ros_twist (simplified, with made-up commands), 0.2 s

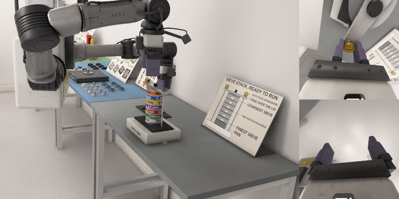R 386 -470 483, 0 0 -100, 0 -100 0, 94. L 529 95 271, 0 0 -100, 80 60 0, 29. Base. Camera 245 -1536 721, 13 95 -30, 99 -12 5

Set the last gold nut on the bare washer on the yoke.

right_twist: {linear: {x: 0.000, y: 0.000, z: 0.000}, angular: {x: 0.00, y: 0.00, z: 0.00}}
right_gripper: {position: 0.094}
left_twist: {linear: {x: 0.000, y: 0.000, z: 0.000}, angular: {x: 0.00, y: 0.00, z: 0.00}}
left_gripper: {position: 0.044}
cmd_vel: {linear: {x: 0.000, y: 0.000}, angular: {z: 0.00}}
